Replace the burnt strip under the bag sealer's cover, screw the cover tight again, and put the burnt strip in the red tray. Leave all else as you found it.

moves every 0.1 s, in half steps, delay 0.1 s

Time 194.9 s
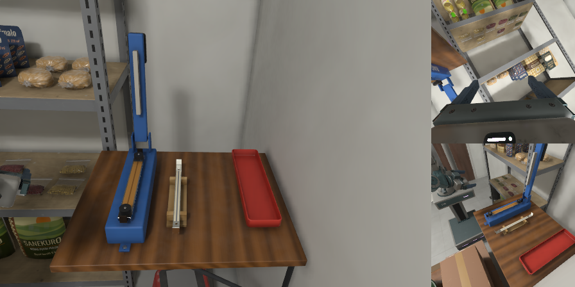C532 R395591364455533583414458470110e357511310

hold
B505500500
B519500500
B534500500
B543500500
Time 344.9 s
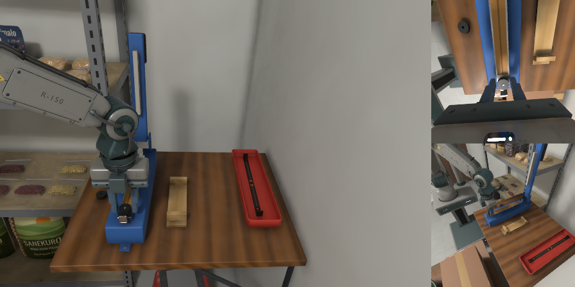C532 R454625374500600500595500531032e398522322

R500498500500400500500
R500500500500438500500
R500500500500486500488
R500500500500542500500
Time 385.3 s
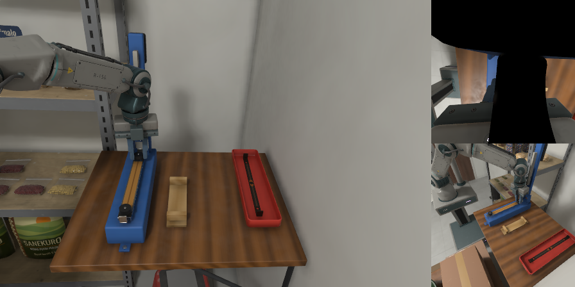C532 R450625427500600505600500495024e403537354

R498500501500608500500
R498500501500602500500
R498500501500564500500
R500500500500514500510
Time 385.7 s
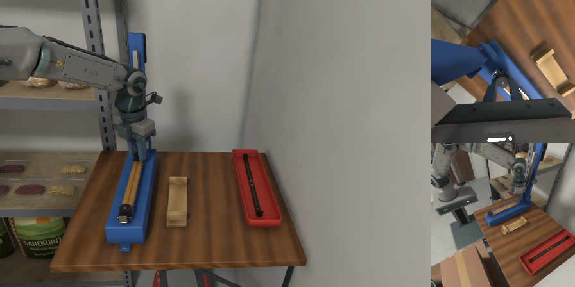C532 R450625427504600504574500433024e398535358

R500500500500458500508
R502500499500414500500
R503500498500394500500
R502500499500392500500
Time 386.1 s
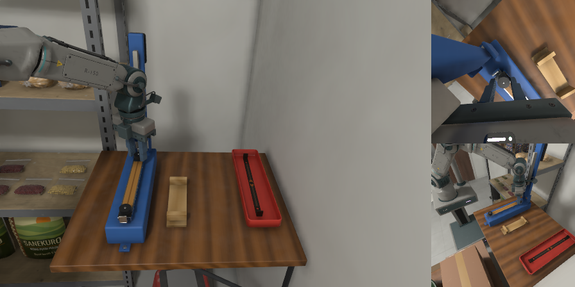C532 R450625427501600505598500480032e402537355

R503500500500392500500
R503498500500392500500
R503498500500392500500
R501500502500398500500e530524487
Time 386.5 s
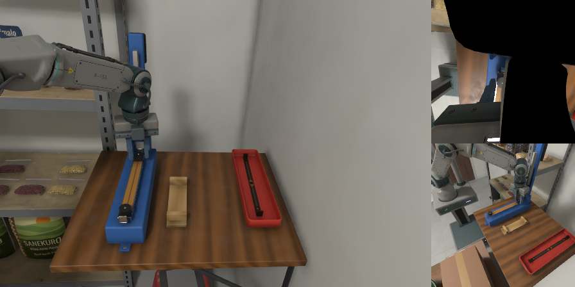C532 R450625427497600504587500549032e408541352

R500500500501436502500
R502500499501486502488
R499500498500542500500
R497500500499586498500
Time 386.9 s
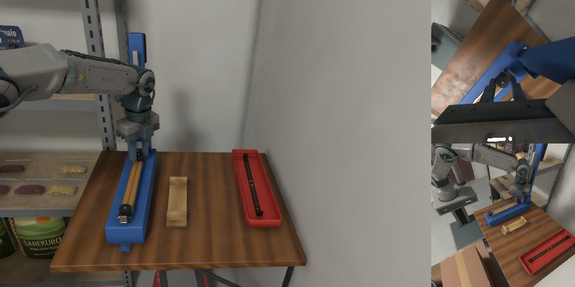C532 R450625427496600504573500569025e410542351

R497500500499606498500
R497500500500610500500
R497500500500610500494
R497500500500608500500
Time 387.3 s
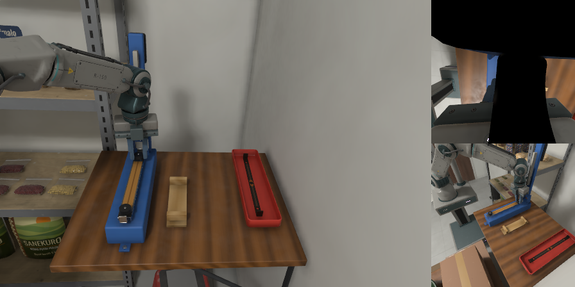C532 R450625427500600505600500505024e404537354

R498500501500608500500
R498500501500600500500
R498500501500562500500
R500500500500522500500
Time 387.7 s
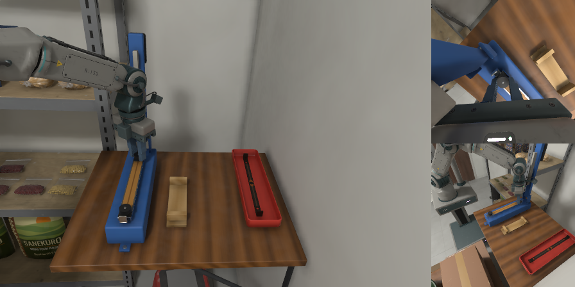C532 R450625427504600504575500434024e398535357

hold
hold
R500500500500454500510
R500500500500408500508
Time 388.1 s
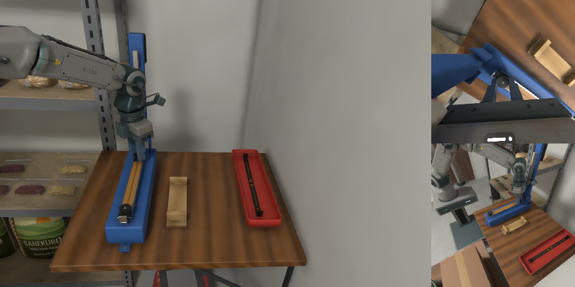C532 R450625427504600504576500436024e399536357

R502500499500392500500
R503500500500392500500
R503500500500392500500
R503500500500392500500
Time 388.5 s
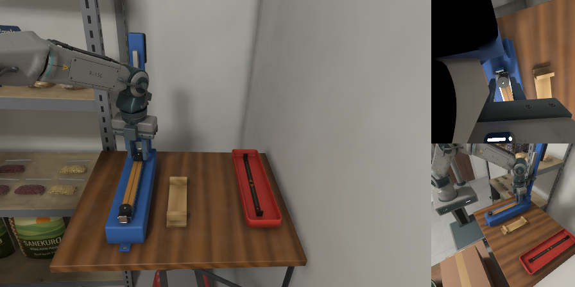C532 R450625427499600505599500511032e406539353

R502500499500392500500
R503500500500400500500
R501500502500438500500
R500500500500484500488
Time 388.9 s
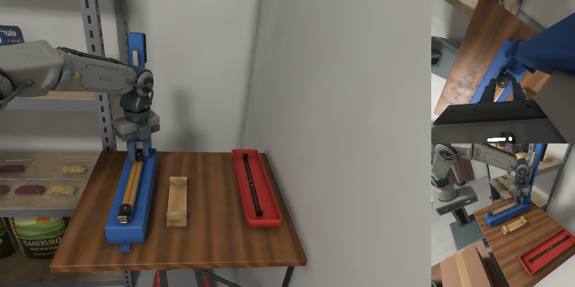C532 R451625427496600503564500577032e411543351

R497500500500542500500
R497500500500588500500
R497500500500606500500
R499498498500608500500
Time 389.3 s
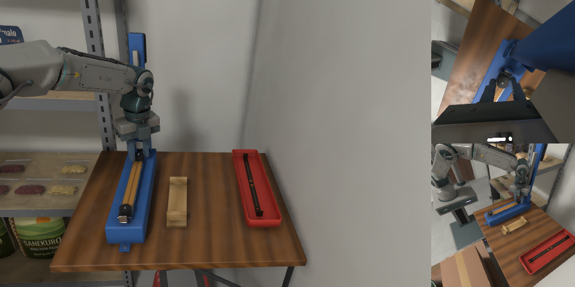C532 R450625427497600504590500544032e407540353

R499500498500608500500
R499500498499608498500
R497500500499608498492
R497500500500600500500
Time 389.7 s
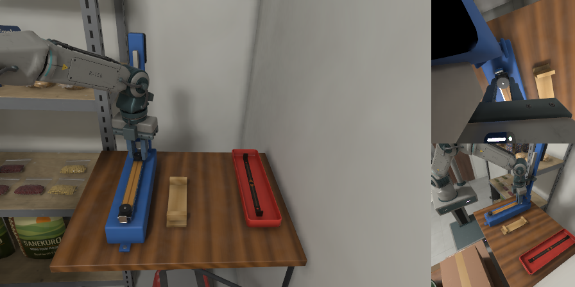C532 R450625427502600505594500465026e400536356

R497500500500562500500
R499500498500514500510
R499500498500458500507
R499498498500414500500
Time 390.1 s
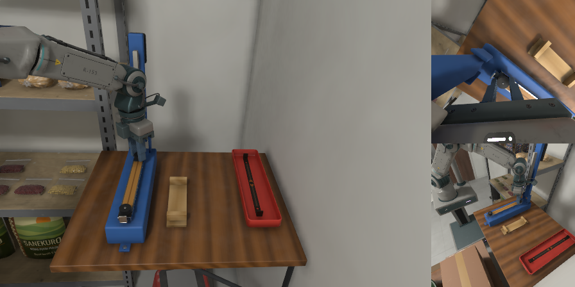C532 R450625427503600505583500444033e399536357

R503498498500394500500
R503500498500392500500
R503502500500392500500
R501500502500392500500
